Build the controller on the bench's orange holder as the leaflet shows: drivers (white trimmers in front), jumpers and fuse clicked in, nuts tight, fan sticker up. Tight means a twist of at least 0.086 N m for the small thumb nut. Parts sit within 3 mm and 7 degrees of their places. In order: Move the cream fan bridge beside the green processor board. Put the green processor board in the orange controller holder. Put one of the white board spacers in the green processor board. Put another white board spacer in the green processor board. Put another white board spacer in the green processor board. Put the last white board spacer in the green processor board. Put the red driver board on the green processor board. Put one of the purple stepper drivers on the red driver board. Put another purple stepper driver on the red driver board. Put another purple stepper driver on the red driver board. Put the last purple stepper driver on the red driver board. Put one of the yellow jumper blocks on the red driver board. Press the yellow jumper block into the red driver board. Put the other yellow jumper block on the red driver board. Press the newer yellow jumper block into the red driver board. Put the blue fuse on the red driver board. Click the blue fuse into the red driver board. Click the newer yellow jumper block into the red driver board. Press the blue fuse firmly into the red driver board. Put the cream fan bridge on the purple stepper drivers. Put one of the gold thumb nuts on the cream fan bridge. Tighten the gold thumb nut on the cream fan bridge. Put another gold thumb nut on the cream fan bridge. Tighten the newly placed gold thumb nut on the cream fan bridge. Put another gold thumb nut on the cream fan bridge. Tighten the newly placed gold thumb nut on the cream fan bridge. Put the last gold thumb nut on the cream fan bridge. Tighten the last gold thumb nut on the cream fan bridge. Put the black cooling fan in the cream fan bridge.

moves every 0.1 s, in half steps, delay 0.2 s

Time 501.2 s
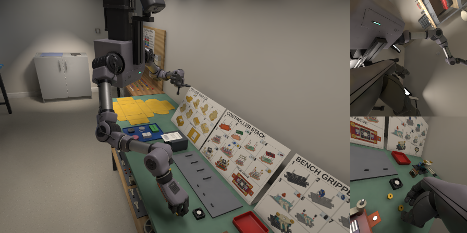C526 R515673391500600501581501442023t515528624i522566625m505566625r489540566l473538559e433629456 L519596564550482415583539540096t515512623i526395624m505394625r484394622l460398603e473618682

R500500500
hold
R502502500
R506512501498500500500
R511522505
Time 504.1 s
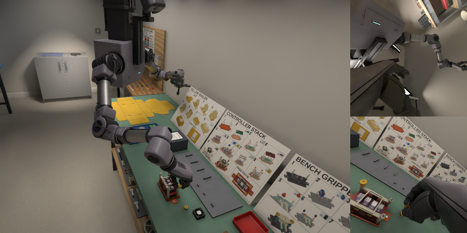C526 R516655406500600500592500538007t516537625i521559625m505559626r488541557l473539552e433618445 L519596564550482415583539540096t515512623i526395624m505394625r484394622l460398603e473618682

R500500530502436502500
R499500528502440502500
R499500524500446502500
R500502518500462502500
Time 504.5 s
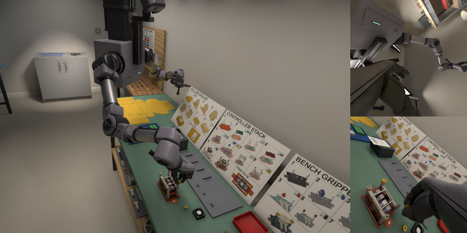C526 R516655412500600500564500577007t516536625i521558625m505559626r488542556l472540551e444615446 L519596564550482415583539540096t515512623i526395624m505394625r484394622l460398603e473618682

R499506512500476502500
R499510506500488500500
R500514502
hold
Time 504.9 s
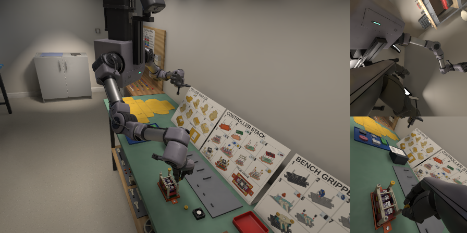C526 R516656415500600500542500591007t516536625i521558625m505559626r488542556l472540551e453612449 L519596564550482415583539540096t515512623i526395624m505394625r484394622l460398603e473618682

hold
hold
hold
R496502499498502498500
R494504499496502497500
